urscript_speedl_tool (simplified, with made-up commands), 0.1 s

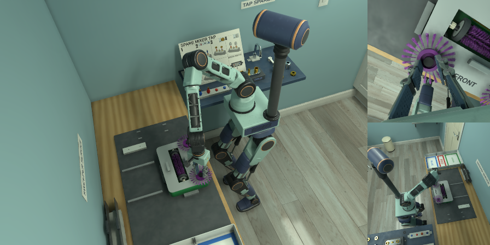R -52 1387 882, 0 100 -1, -86 0 50, 32. Base. Camera 1490, -8 74 66, 99 10 0

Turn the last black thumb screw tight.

speedl(in_tool([0.000, 0.000, 0.000, 0.00, 0.00, -0.03]), a=5)
rq_move(224)
set_base([0.000, 0.000, 0.00])
